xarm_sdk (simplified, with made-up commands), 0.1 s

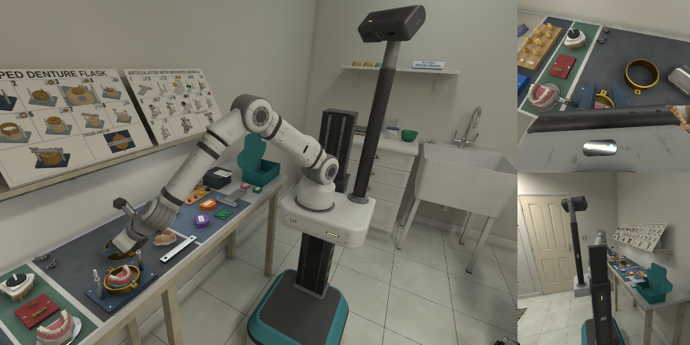R 672 -416 118, 26 -71 -66, -93 -36 2, 28. Base. Camera 983 240 645, -80 -44 -40, -50 86 4
arm.set_servo_cartesian([672.4, -416.5, 117.6, 178.5, -48.9, -67.5])
arm.set_gripper_position(215)
base.move(0.0, 0.0, 0.0)

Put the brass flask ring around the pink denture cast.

arm.set_servo_cartesian([639.6, -447.3, 133.0, 178.5, -50.1, -64.5])
base.move(0.1, 0.0, 0.0)
